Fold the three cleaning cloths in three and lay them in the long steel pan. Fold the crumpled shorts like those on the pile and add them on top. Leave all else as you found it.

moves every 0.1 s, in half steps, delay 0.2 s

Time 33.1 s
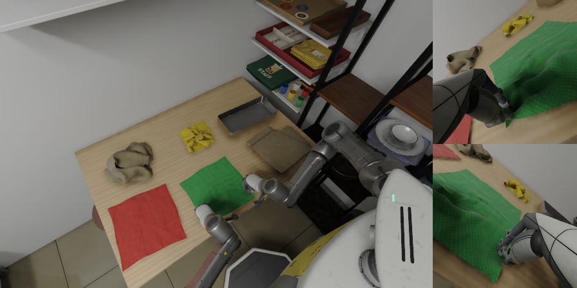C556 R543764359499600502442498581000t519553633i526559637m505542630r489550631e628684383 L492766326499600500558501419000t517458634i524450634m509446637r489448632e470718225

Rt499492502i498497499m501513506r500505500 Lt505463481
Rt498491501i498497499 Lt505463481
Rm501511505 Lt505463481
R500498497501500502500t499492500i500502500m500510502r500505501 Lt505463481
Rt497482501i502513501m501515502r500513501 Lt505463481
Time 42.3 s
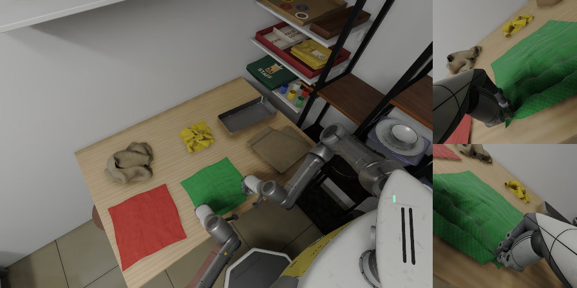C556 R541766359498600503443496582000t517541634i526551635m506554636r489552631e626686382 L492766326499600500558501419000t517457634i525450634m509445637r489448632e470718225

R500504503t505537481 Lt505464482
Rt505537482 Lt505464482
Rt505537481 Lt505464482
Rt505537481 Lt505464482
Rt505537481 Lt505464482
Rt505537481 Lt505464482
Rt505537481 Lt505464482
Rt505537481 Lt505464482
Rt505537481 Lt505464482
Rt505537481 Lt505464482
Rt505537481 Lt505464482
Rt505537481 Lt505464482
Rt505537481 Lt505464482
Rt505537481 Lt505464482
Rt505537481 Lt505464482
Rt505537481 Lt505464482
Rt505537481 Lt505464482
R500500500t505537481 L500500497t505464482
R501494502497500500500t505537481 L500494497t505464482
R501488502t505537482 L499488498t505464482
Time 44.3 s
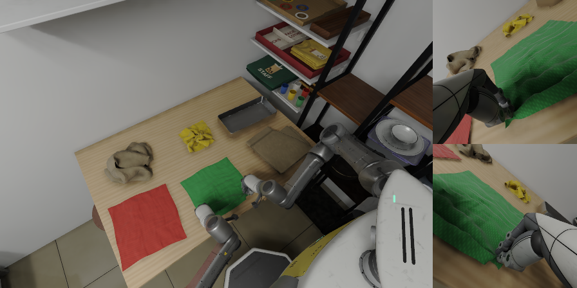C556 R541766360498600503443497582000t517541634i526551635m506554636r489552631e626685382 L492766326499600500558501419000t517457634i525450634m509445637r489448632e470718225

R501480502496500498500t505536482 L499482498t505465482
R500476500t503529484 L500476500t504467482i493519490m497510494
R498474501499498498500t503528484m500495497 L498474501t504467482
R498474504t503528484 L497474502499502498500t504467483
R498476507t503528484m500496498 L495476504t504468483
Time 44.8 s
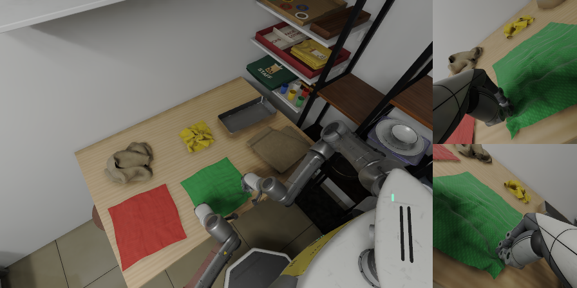C556 R541763360499600500443499582000t519550632i527553635m506545632r489552631e627683384 L492763326500600500558501419000t518455634i526449635m508449635r489448632e469718225

R496478508t500508497i496493497m501508503r500504500e496480511 L493478508500500500500t500497499i498500499m498498499r500496500
R496478511t500506498i496494497 L493478510t500497499
R492480513t501514494i495489495m501505501r500503500 L491480512t501486495i497507497m498501498r500497500
R492482513t502520491i495484493m500501500 L489482513t504480491i497512495m499505497
R493484510t503515493i497486494m500501501 L491484512t502489495i498507497m500502498e487490517
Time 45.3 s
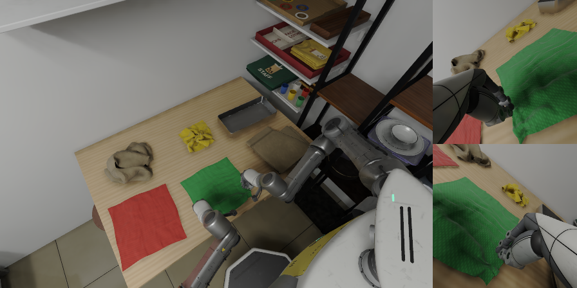C556 R540757362500600500442500581000t518549632i526556636m506547632r489554631e626678386 L490757328500600500558500418000t518455634i525446635m507447635r489446631e467716227

R494488509t501506496i499490496m500504502 L494488509t500499499i499502499m500499500
R496492505t500497499i501495498m500507503 L496494505t500502500i499501500
Rt499494500i499498499m500507503 L498496501
hold
hold
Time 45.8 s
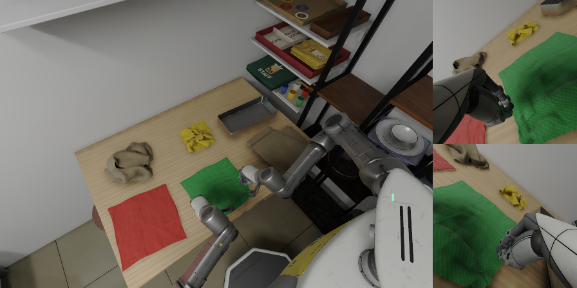C556 R538754365500600500442500581000t519549632i526557636m506548632r489555631e626676387 L488754331500600500558500418000t518455633i525444636m506446635r489445631e465715230

Li500501499
hold
Li500501499
hold
Ri500498500
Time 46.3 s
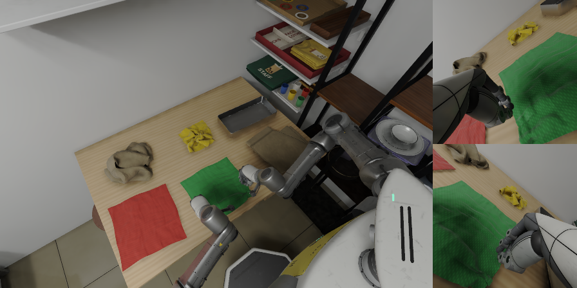C556 R538754365500600500442500581000t518545632i525556636m506554634r489555631e626676387 L488754331500600500558500418000t518456633i525445636m506446635r489445631e465715230

Rt500501500
hold
Rt501507498i499495498m500498499 Lt500498500i499502500
Rt500501500i499498499m501500500
hold
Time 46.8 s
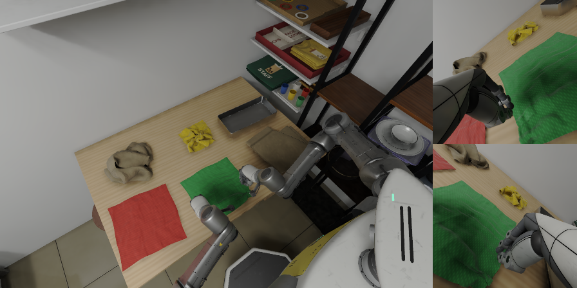C556 R538754365500600500442500581000t518545632i526555636m506554635r489555631e626676387 L488754331500600500558500418000t518456633i526445635m506446635r489445631e465715230

Li499503499
hold
R500500500t500500501i500499500m500501501r500501500 L500498500t500499499i500501499m500499500r500499500
R498500504t498488502i502511502m500510502r500511502 L498498504t498511501i502487502m501487502r500489501
R495498506t495472502i503529503m501530503r500524502 L497498510t495527501i501471502m501473503r500477502
R491498512t494465500i500533501m500532500r500533500 L496500515501500502500t494534500i502463500m500464500r500467500
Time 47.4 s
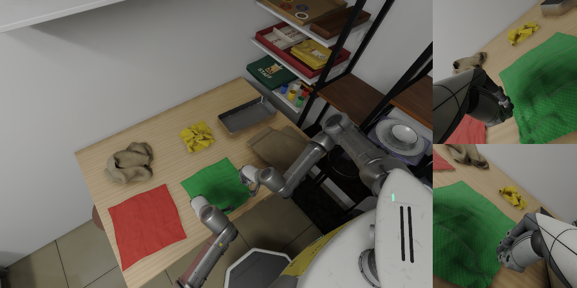C556 R538754366500600500442500581000t518544633i526556636m507555635r489556631e626676387 L488754331500600500558500418000t518456633i525445636m506445635r489444631e465715230

R489498516501502502500i499526498m499522499r500524499 L494500519i499476498m500475499r500476499
R487498517i497514497m499514498 L494500522t498513499i498488497m499486498
R487498517r500507499e489490506 L492498523503500500500i498496499m500495499r500493499
R487500517503500500500t500499500i499502499 L492498523
R487500517 L491498522
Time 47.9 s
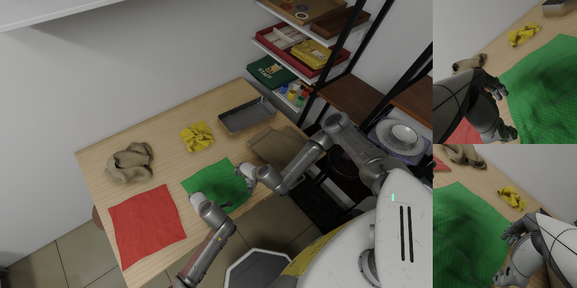C556 R535754369499600500443499582065t512509633i526592636m506589636r489590632e625675388 L487754335499600500558501418066t512490634i526408636m507408636r489410632e465715234

R487500517 L491500522501500502500
R489500518501500502500 L491500522
R487500517 L492500523
R487500517 L493498520503500500500e495494521
R487500517 L491500519e494492519
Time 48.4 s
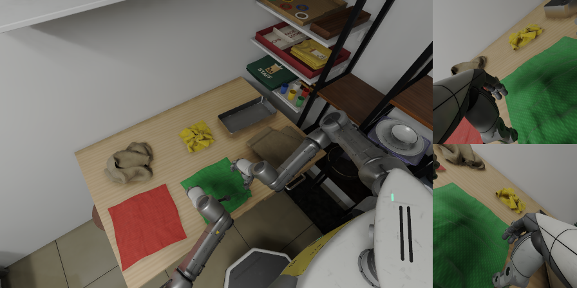C556 R532754374499600502443498582070t512508633i525594635m506593635r489594631e623674388 L484754342499600501558502418070t512492634i525406636m507406635r489406631e465714239

R487500517 L490502520
R487500517 L491502522
R487502517 L491502522
R486504518e487496502 L489504523
R484508519e484496502 L491506524
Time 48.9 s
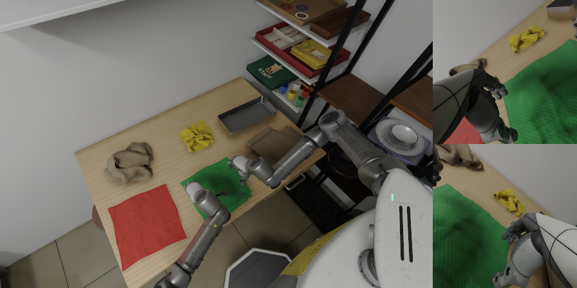C556 R528755379499600502443498582070t512508633i525594635m506593635r489594631e621673389 L481755348499600502558503418070t512492634i525406636m507406635r489406631e464713243

R484510519 L491510524
R486512518 L491512522
R488514514 L490514517
R492516509 L494516512
R496516505 L498516507
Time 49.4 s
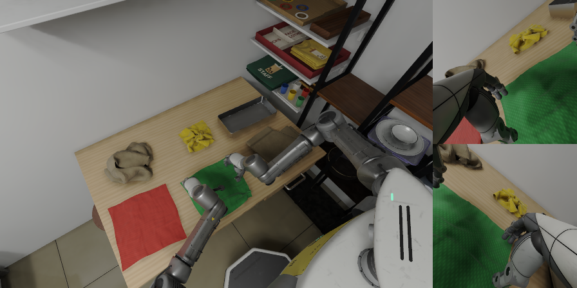C556 R524758384499600502443498582070t512508633i525594635m506593635r489594631e618673389 L479758355499600502558503418070t512492634i525406636m507406635r489406631e465712248

R498518501 L500516503
R500520497 L499520498
R500520497 L500520497
R502516499 L500518497
R502510499e493504498 L500512497
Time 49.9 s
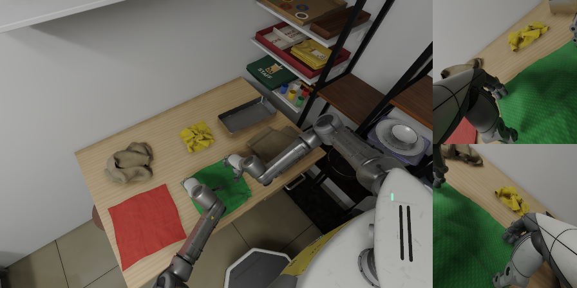C556 R523763386499600502443498582070t512508633i525594635m506593635r489594631e616676387 L478763356499600502558503418070t512492634i525406636m507406635r489406631e466713249

R502504499e493500500
L502500499
hold
hold
hold
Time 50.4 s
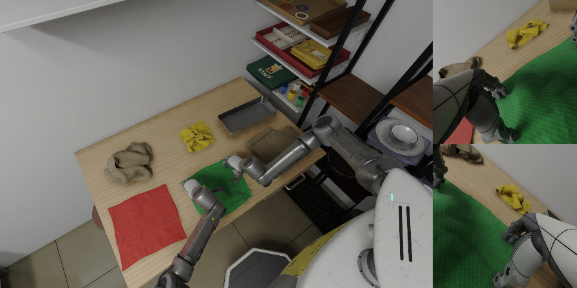C556 R523765386498600502443498582070t512508633i525594635m506593635r489594631e616678387 L478765356498600502558503418070t512492634i525406636m507406635r489406631e467714249

R502502499 L500500497
L500502497
R500502497
L502502499
R500502497
L502502499
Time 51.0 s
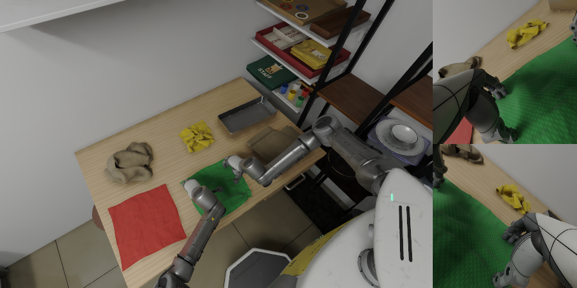C556 R523766386499600502443498582070t512508633i525594635m506593635r489594631e616678387 L478766356498600503558503418070t512492634i525406636m507406635r489406631e468714249

hold
R500502497 L500502497
hold
R502502499
L500502500
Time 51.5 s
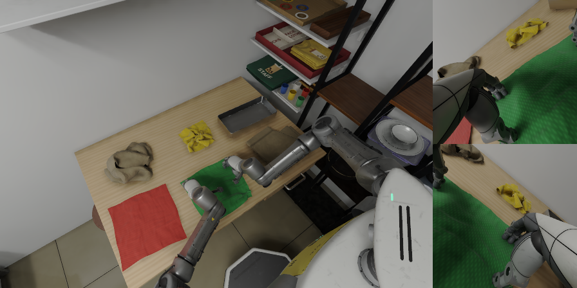C556 R523767386498600502443498582070t512508633i525594635m506593635r489594631e616678386 L478767356498600502558503418070t512492634i525406636m507406635r489406631e468715249

R502502499t500501501
hold
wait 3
Rt500501500i500498500m500498500r500498500 Lt501496500i500502500m500502500r500502500
Rt501503500i500495500m500495500r500495500 Lt501494500i500504500m500505500r500505500
Li500504500
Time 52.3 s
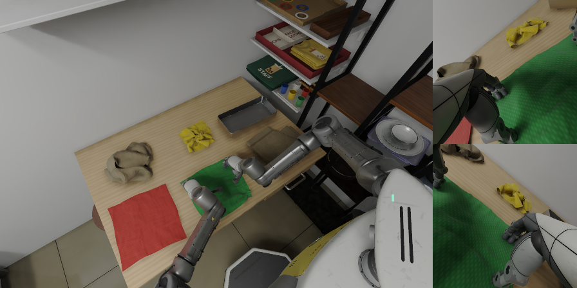C556 R523767386499600501443498582069t512508634i525594635m506593635r489594631e616678386 L478767356499600502558503418070t512492634i525406636m507406635r489406631e468715249

Rt501504500i500495500m500495500r500495500 Lt501494500i500505500m500505500r500505500
R502504499i500495500m500495500r500495500 Lt501495500i500505500m500505500r500505500
Rt501504500i500495500m500495500r500495500 Lt501495500i500505500m500505500r500505500
Rt501505500i500495500m500495500r500495500 Lt501495500i500505500m500505500r500505500
Ri500495500m500495500r500495500 Lt501495500i500505500m500505500r500505500
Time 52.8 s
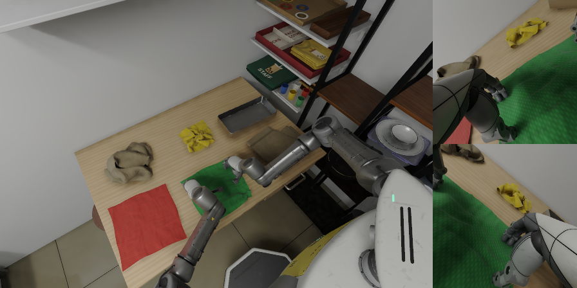C556 R523767385499600501443498582061t512509634i525586635m506586636r489586632e616678386 L478767356499600502558503418059t512488634i525413636m507414635r489414631e468715249

Rt501505500i500495500m500495500r500495500 Li500505500m500505500r500505500
Rt501505500i500495500m500495500r500495500 Lt501495500i500506499m500505500r500505500
Rt501506500i500495500m500495500r500495500 Lt501495501i500506500m500505501r500505500
Rt501506500i500495500m500495500r500494500 Li500505500m500505500r500505500
Rt501506500i500495500m500495500r500495500 Lt501495500i500504500m500505500r500505500
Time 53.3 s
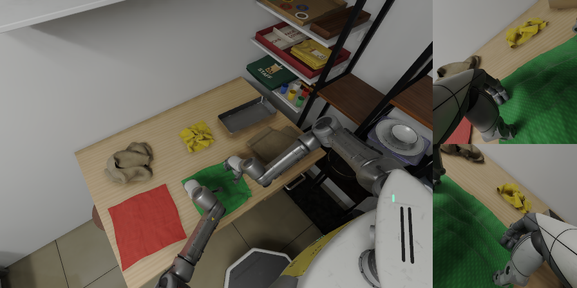C556 R523767386499600501443498582051t512511634i525579636m506579635r489579632e616678386 L478767356499600502558503418047t513485634i525422635m507422635r489422631e468715249

Rt501506500i500494500m500495500r500494500 Lt501493500i500505500m500506500r500505500
Rt501507500i500494500m500495500r500494500 Li500505500m500505500r500505500
Rt501507500i500494500m500495500r500494500 Lt501494500i500505500m500505500r500505500
Rt501507500i500494500m500495500r500494500 Lt501493500i500505500m500506500r500505500
Rt501507500i500494500m500495500r500494500 Lt501493500i500505500m500505500r500505500
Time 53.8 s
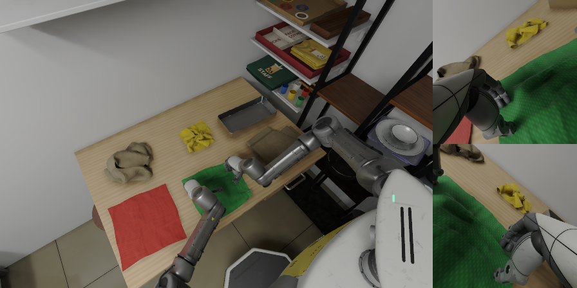C556 R523767386499600501443498582040t513516634i525571636m506572635r489570632e616678386 L478767356499600502558502418036t513481634i525429635m506429636r489429631e468715249

Rt501507500i500494500m500495500r500494500 Lt501493500i500505500m500506500r500505500
Rt501507500i500494500m500495500r500494500 Lt501492500i500505500m500506500r500505500
Rt501507500i500494500m500495500r500494500 Lt501492500i500505500m500506500r500505500
Rt501507500i500493500m500495500r500494500 Lt501491500i500505500m500506500r500505500
R502504499t501507500i500493499m500495499r500494500 Lt501491500i500505500m500506500r500505500
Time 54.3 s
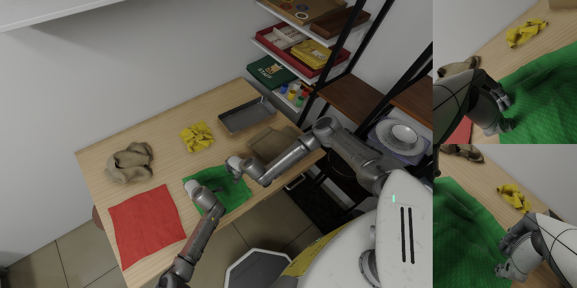C556 R523767386499600502443498582023t514523634i525562636m506563636r489560632e616678386 L478767356499600502558503418020t515474635i525437636m506439636r489437631e468715249

Rt501507500i500493499m500494500r500494499 L500502497t502491500i500506500m500506500r500505500
Rt501507500i500494499m500495500 Lt502491499i500506499m500506499r500505500
R500504500t501508500m500495500 Lt502491499i500506499r500506500
Rt501508500m500495500r500499500 L500502500t501492499i500504499
Rt501508500 L500502500t501494500
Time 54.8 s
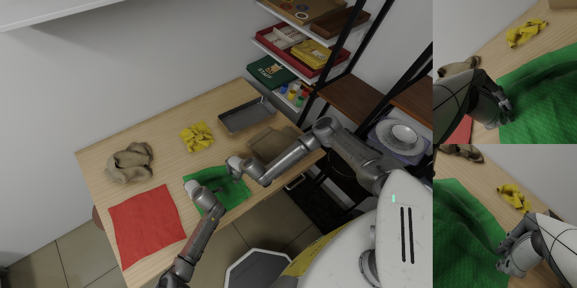C556 R523767386499600502443498582007t515531635i525552635m506555636r489552631e616678386 L478767356499600502558503418000t516463635i525446635m507448635r489445632e468715249

Rt501508500 Lt501494500
R502504499t501506499i499500500m500498499 L502504499t501493500
Rt501511497i498497499m500497498 Lt501492499
Rt502515496i498494498m500496498 Lt501493498i499501500
Rt502514496 Lt501488496i498505499m500503499
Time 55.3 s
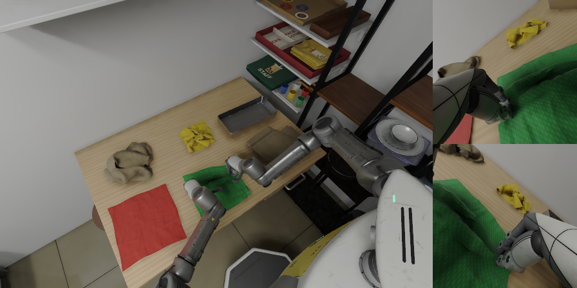C556 R523766385499600502443498582000t516536635i525552635m506552636r489551631e616678386 L478766356498600503558503418000t517458636i526447635m507449635r489449632e468715249

Rt502514496 Lt502486495i497507497
Rt502514496i498494498 Lt501487495
Rt502514496 Lt501488496
Rt502514496 Lt501488496m499503498
Rt502514496 L502506499t501488496
Rt502514496 Lt501488496
Rt502514496 Lt501488496
Rt502514496 Lt501488496
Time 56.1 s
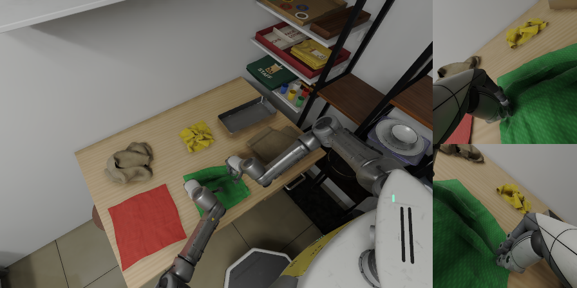C556 R523766386499600502443498582000t516537635i524551635m507552636r489551631e616678386 L478767356498600503558503418000t518454635i525446636m506450635r489449632e468715249

Rt502514496 Lt501489496
Rt502514496 Lt501489496
R502506499t502514496 Lt501488496
Rt502514496 L500504497t501488496
Rt502514496 Lt501488496
R502504499t502514496 L500506500t501489496
Rt502514496 Lt501489496
Rt502514496 Lt501489496
Rt502514496 L500504497t501489496
R502506499t502514496 Lt501489496
Rt502514496 Lt501489496
Rt502514496 Lt501489496
R502504499t502514496 L500506500t501489496
Rt502514496 Lt501489496
Rt502514496 Lt501489496
Rt502514496 Lt501489496
R502506499t502514496 Lt501489496
Rt502514496 Lt501489496
Rt502514496 L500504497t501489496
Rt502514496 Lt501489496
Rt502514496 L502506499t501489496
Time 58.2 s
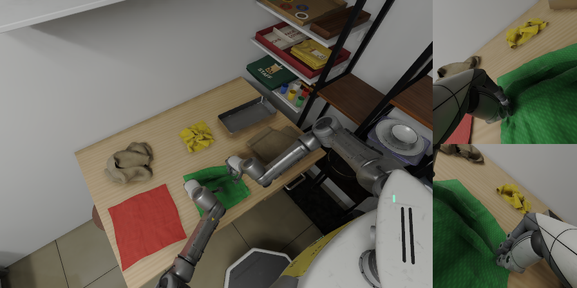C556 R523766386498600502443498582000t516537635i524551635m507552636r489551631e616679386 L478767356498600503558503418000t518453634i525445636m506451634r489449632e468715249

R502504499t502514496 Lt501490496
Rt502514496 Lt501489496
Rt502514496 Lt501489496
Rt502514496 Lt501489496
Rt502514496 Lt501489496
Rt502514496 Lt501489496
Rt502514496 Lt501489496
Rt502514496 Lt501489496
R502500499t502514496 L500502497t501489496
R502496499t502514496 L500498497t501489496
R502492499t502514496 L500492500t501490497
R502486499t502514496 L502486499t501490497
R502482499t502514496 L500482497t501490497
R502480499503500500500t502514496 L500480497t501490497
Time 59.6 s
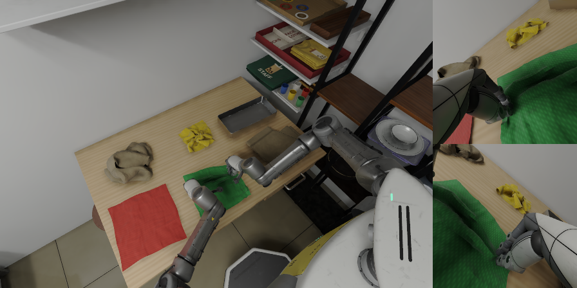C556 R523766386499600502443498582000t516537635i524551635m507552636r489551631e616678386 L478766356499600502558503418000t518453634i525444636m506451634r489449632e468715249

R502480499t502514496 L500480497t501490496
R499480498t502514496 L500480497t501490496
R500480500t502514496 L499482498t501490496
R500480497t502514496 L500482500t501490497
R500482497t502514496 L502482499t501490497
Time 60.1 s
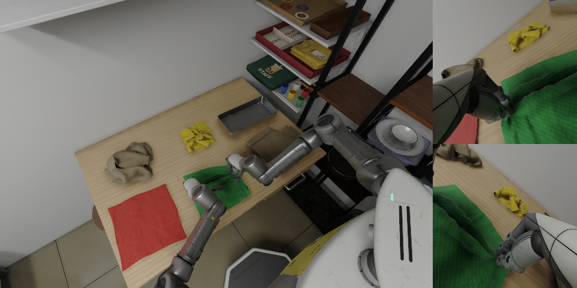C556 R523761386498600503443497582000t516537635i524551635m507552636r489551631e617676387 L478762356498600503558503418000t518453634i525444636m506451634r489449632e467714249

R502484499t502514496e496486505 L500484497t501490497
R502488499t502514496 L500486497t501490496
R502492499t502514496 L502490499t501490496
Rt502514496 Lt501490497
Rt502514496 Lt501490497
